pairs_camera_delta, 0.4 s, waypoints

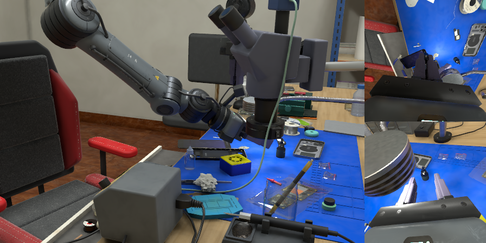R 214 46 1089, 88 41 26, 15 29 -95, 44. L 159 -120 1212, -2 96 29, 82 18 -55, 9. Base. Camera 1160, 2 -96 -29

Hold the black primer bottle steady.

R: position x=+35 y=+6 z=+5 rotation rx=+0.2 ry=-15.2 rz=-4.2 | L: position x=+0 y=+0 z=+0 grip=-9 | base forward=+0 left=+0 turn_left=+0.0
